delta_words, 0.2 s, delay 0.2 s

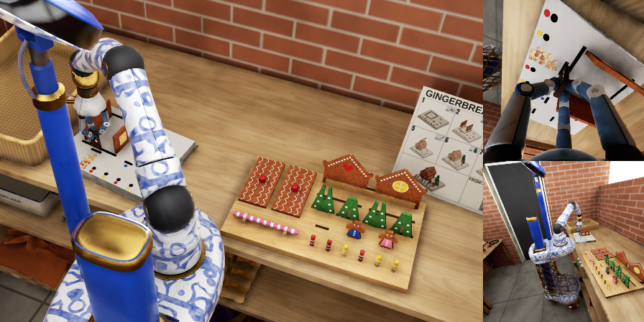R -398 1315 1379, -1 100 -5, 48 5 88, 4, tips 0 -14 147, 6 5 145, -6 5 145. Base. Camera 2216, 2 72 70, 100 -3 0

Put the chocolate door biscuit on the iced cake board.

R left 2 down 9 away 1 tipnear 2 cw 1 close 4t500512495i490491493m509493493
